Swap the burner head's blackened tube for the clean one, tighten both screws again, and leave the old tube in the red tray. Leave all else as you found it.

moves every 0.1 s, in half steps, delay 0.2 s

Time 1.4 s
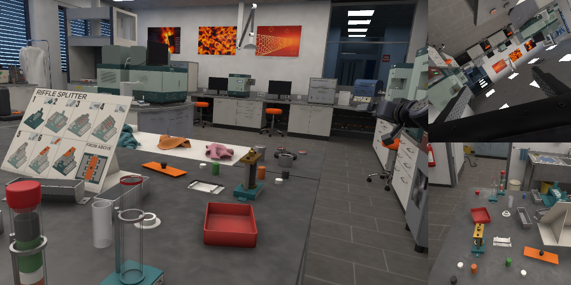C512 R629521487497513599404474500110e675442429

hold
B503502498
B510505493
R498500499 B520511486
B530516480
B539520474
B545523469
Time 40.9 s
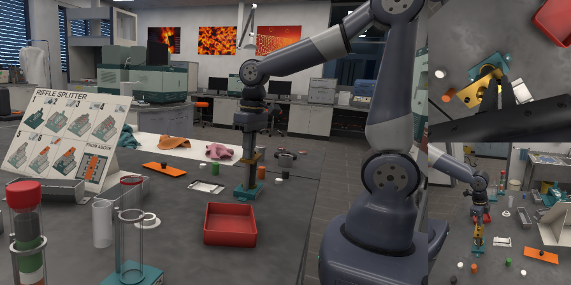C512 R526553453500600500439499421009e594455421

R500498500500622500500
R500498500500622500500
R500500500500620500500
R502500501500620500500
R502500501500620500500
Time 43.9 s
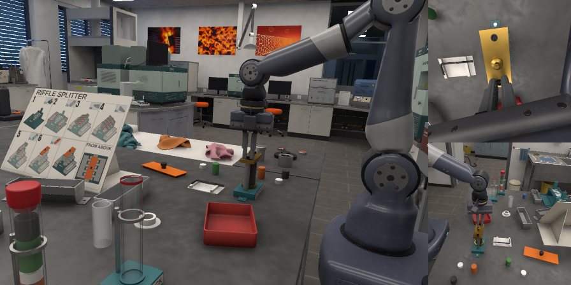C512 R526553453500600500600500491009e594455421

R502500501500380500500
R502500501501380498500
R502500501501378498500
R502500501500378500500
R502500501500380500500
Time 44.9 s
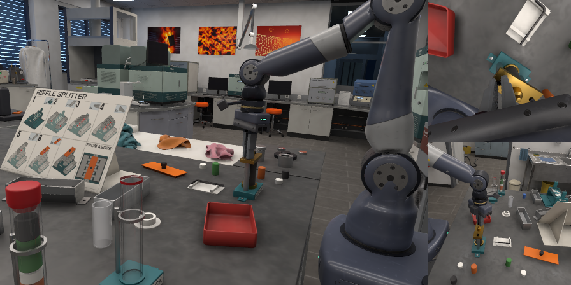C512 R526553453500600500444500583009e594455421

R502500501500378500500
R502500501500380500500
R502500501500380500500
R500500500500380500500
R500500500500396500510
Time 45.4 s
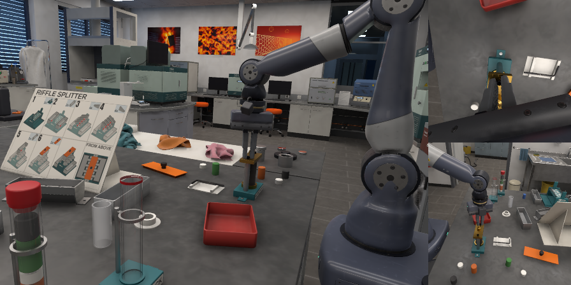C512 R526553453500600499403500475009e594455421

R500500500502478501500
R500500500502568501507
R502500501500614500500
R501500502499622502500
R501498502499620502500
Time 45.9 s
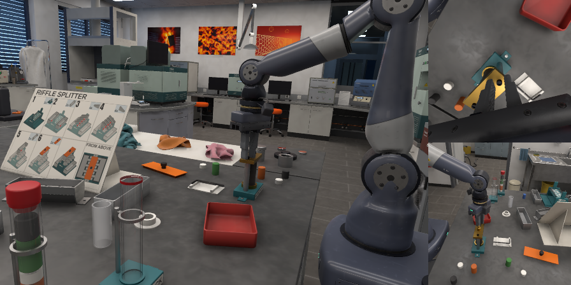C512 R526553453500600500410500457016e594455421

R500498500500620500500
R500500500500622500500
R500500500500620500500
R502500501500620500500
R502500501500620500500
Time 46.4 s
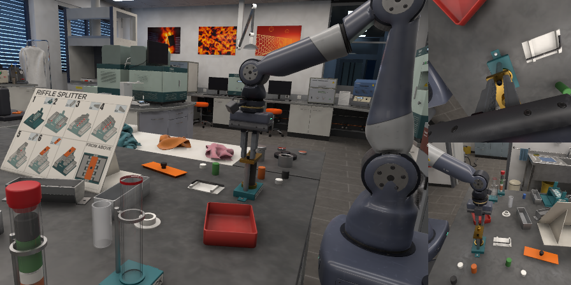C512 R526553453500600500416500554016e594455421

R502500501500620500500
R502498501499620502500
R500498500499622502500
R500500500500622500500
R500500500500620500500
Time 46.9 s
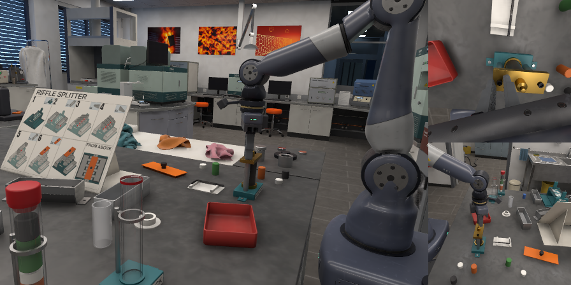C512 R526553453500600500523500597016e594455421

R502500501500620500500
R502500501499620502500
R502500501499620502500
R502498501500620500500
R500498500500622500500
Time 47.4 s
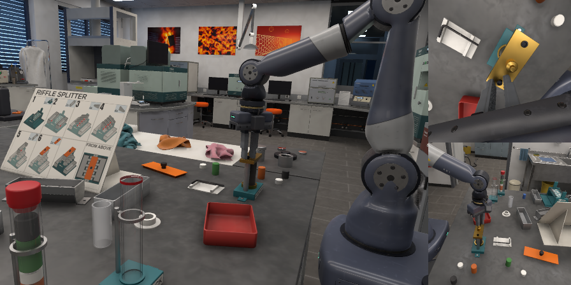C512 R526553453500600500595500532016e594455421

R500500500500620500500
R502500501499618502500
R502500501499620502500
R500498500500614500500
R500500500500570500500
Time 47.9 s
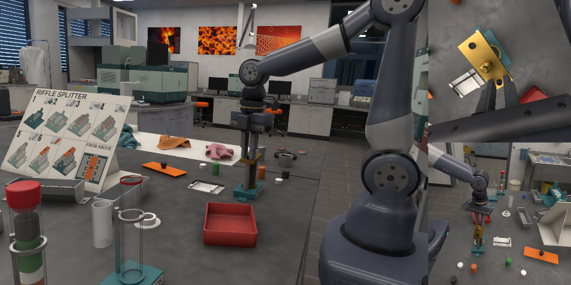C512 R526553453500600500570500429016e594455421

R502500501500526500500
hold
hold
R499500502500450500484
R499500502500400500500
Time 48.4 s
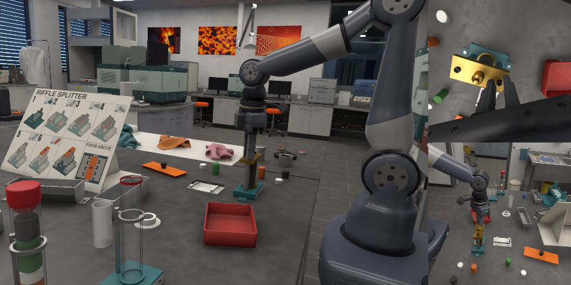C512 R526553453500600500523500403016e594455421

R500498500500380500500
R502498501500378500500
R502498501500380500500
R502498501500380500500
R502498501500380500500
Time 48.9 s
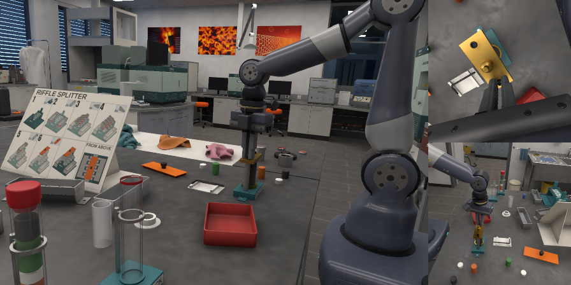C512 R526553453500600500586500449009e594455421

R502498501500380500500
R502498501500380500500
R500498500500378500500
R500498500500378500500
R500498500500380500500
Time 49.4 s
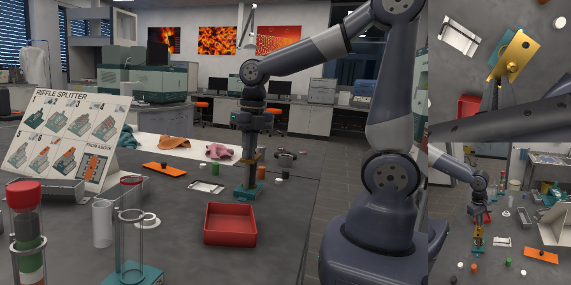C512 R526553453500600500576500565009e594455421

R500498500500380500500
R500498500500380500500
R500498500500380500500
R500498500500378500500
R500498500500378500500
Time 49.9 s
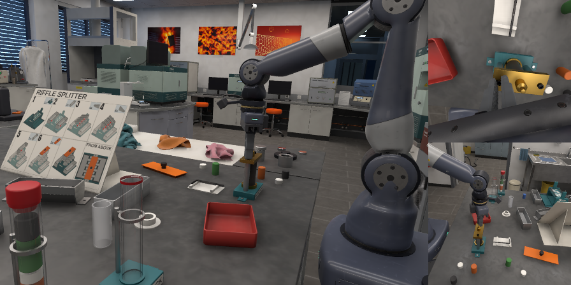C512 R526553453500600499486501599009e594455421

R500498500502380501500
R500498500500380500500
R500498500500380500500
R500498500500380500500
R500498500500380500500
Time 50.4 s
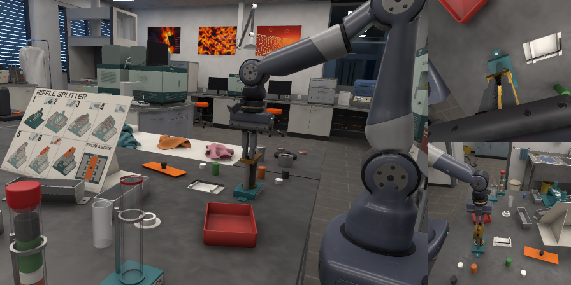C512 R526553453500600500405500530009e594455421

R500498500500378500500
R500498500500398500510
R502498501500480500500
R502500501499568502500
R502500501499612502500
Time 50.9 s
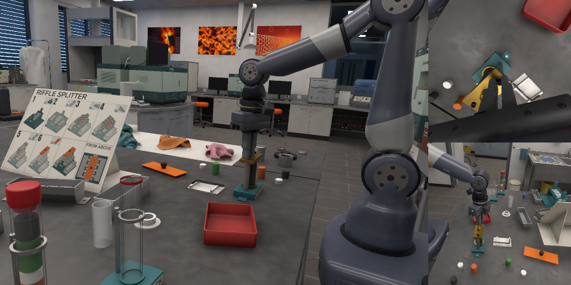C512 R526552453500600500429500429018e594455421

R502500501500620500500
R502500501500620500500
R500500500500620500500
R500500500500620500497
R502500501500622500500
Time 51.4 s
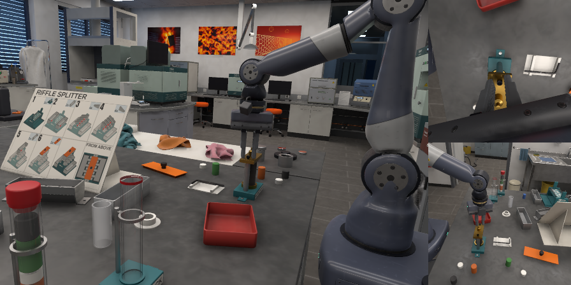C512 R526553453500600500401500513019e594455421

R502498501499622502500
R502498501499620502500
R500500500500618500500
R500500500498620499500
R500500500500620500500
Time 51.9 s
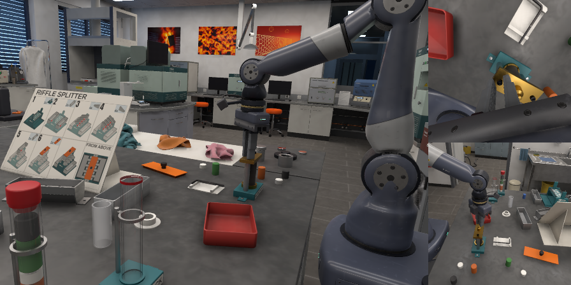C512 R526552453500600500468500595016e595455421

R502500501500620500500
R502500501499622502500
R501498502499620502500
R502498501500620500500
R500500500500620500500
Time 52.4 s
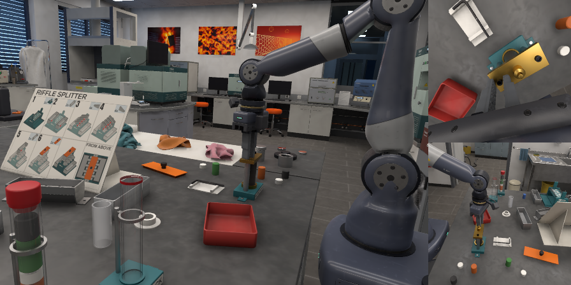C512 R526553453500600500572500570016e594455421

R500500500500620500500
R502500501500620500500
R502500501499622502500
R500498500499620502500
R500498500500620500500
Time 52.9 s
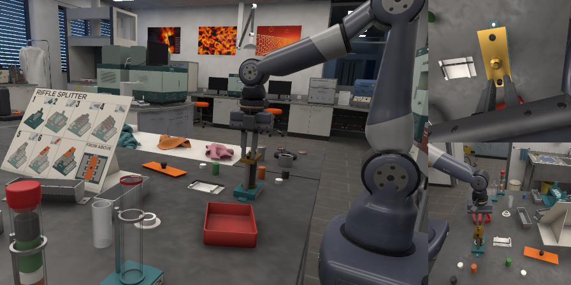C512 R526553453500600500594500466016e594455421

R502500501500604500484
R502500501500520500500
R502498501500432500500
R500498500500388500500
R500498500500380500500
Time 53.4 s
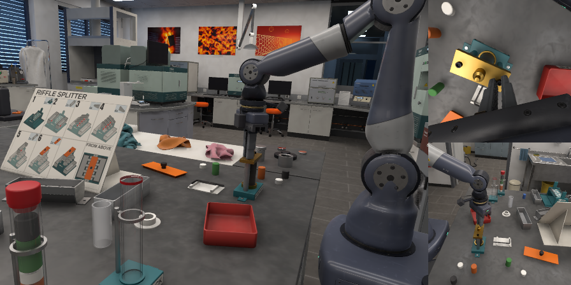C512 R526553453500600500539500408009e594455421

R500498500500380500500
R500498500500378500500
R500498500500380500500
R500498500500380500500
R502498501500380500500
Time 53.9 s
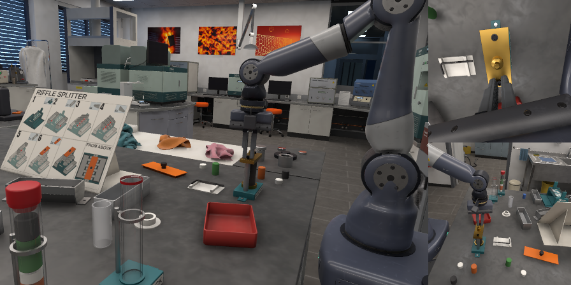C512 R526553453500600500600500503009e594455421

R502498501500380500500
R502498501500380500500
R502498501501380498500
R502498501501380498500
R502498501500380500500
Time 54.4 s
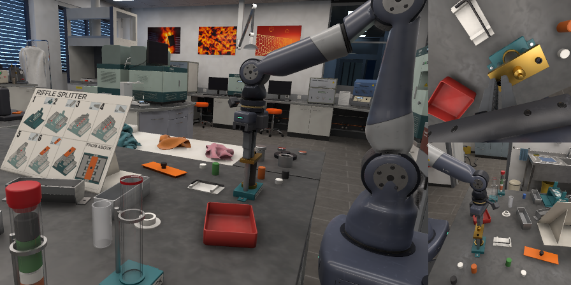C512 R526552453499600500551501586009e595455421

R502498501500378500500
R502498501500380500500
R502498501500380500500
R502498501500380500500
R502498501500380500500
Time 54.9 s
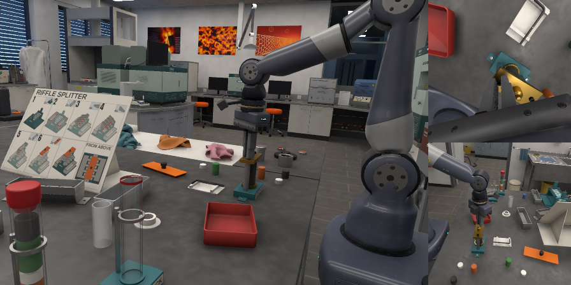C512 R526552453500600500445500583009e594455421

R502498501500380500500
R502498501500380500500
R502498501500380500500
R500500500500378500500
R500500500500388500500
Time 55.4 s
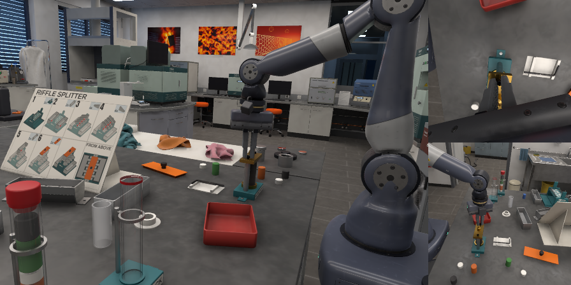C512 R526552453500600499401500486009e594455421

R500498500500428500500
hold
R502496501
hold
hold
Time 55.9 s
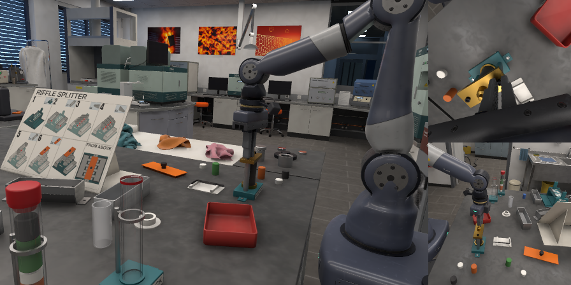C512 R526552453500600500438500421009e594455421

hold
R499502502
R499504502500500500510
R502502501500498500507
hold
hold
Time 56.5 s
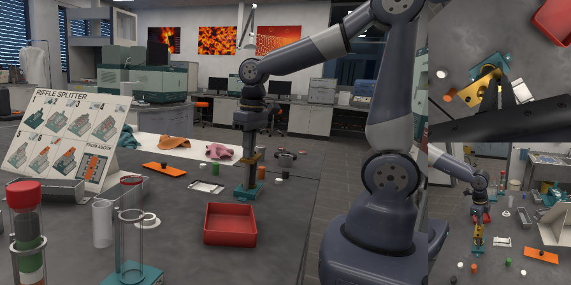C512 R526552453500600500438500422013e594455421

R500500500500508500500
R500496500500548500500
R500492500499592502500
R502486501499612502500
R502484501500614500500
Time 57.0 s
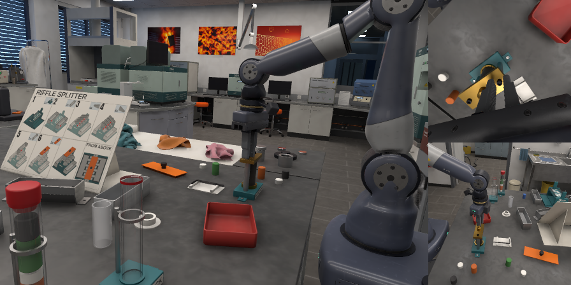C512 R526552453500600500421500438016e595455421

R499480502500616500500
R502480501500616500500
R503482503500616500500
R502484507500616500500
R504490514500616500500
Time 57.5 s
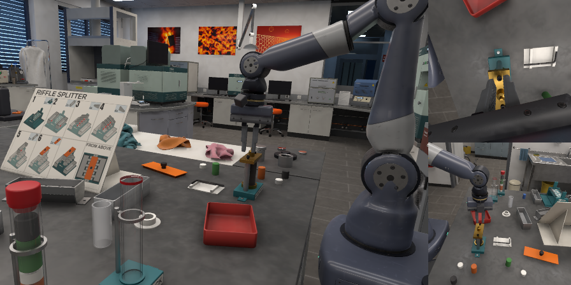C512 R526547453500600500408500540016e597455420

R509496519500614500500
R512498524500616500500
R513498529500616500500
R515500533500616500500
R515500533500616500500
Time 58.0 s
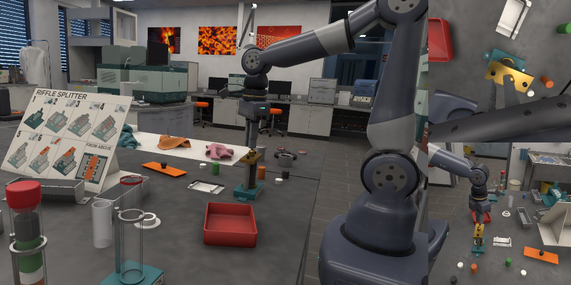C512 R528545458500600500492500600016e597455420

R515500533500616500500
R514500533500616500500
R513500529500616500500
R510500524500616500500
R508502517500616500500
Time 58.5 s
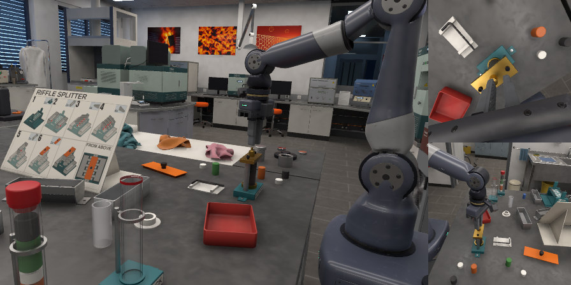C512 R531545467500600500584500554016e596455422

R506506510502616501500
R503514503502614501500
R502520501500616500500
R500522500499616502500
R500522500500616500500
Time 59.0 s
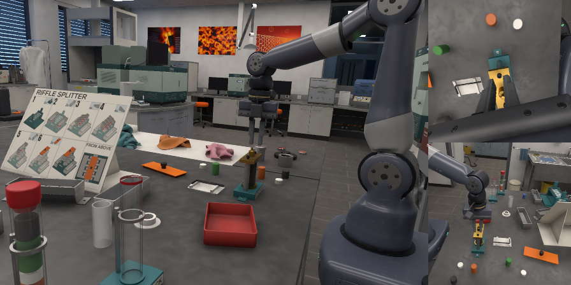C512 R533547470500600500592500462016e595455423

R502520501500616500500
R502518501500614500500
R500510500502616501500
R500504500502610501484
R502500501500570500500
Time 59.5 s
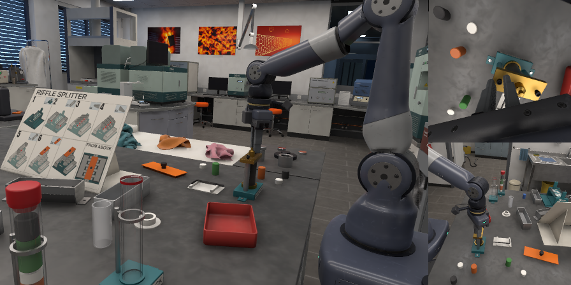C512 R533553470500600499511499401016e593456425

hold
hold
hold
hold
R500498500500450500500
R500498500500400500500
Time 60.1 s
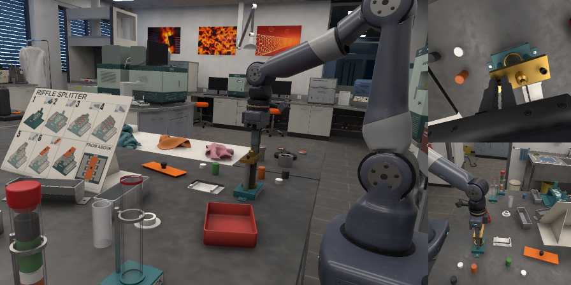C512 R533553470500600500460500409008e593456425

R500498500500380500500
R500498500500382500500
R500498500500380500500
R500498500500380500500
R501498498500378500500
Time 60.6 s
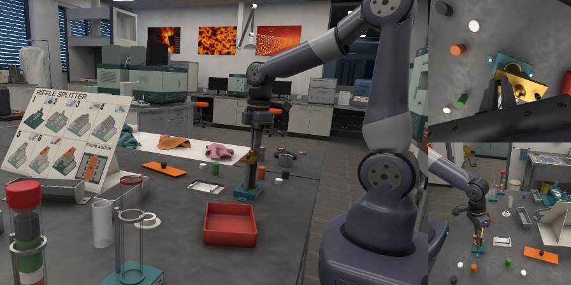C512 R533553470500600500547500412008e593456425

R501498498500380500500
R501498498498380499500
R502498499498380499500
R502498499498380499500
R502498499500378500500
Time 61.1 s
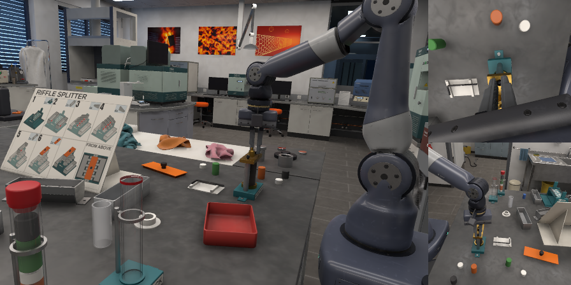C512 R533553470500600500600500494008e593456425

R502498499500378500500
R502498499500380500500
R502498499501382498500
R502498499501380498500
R502498499501380498500
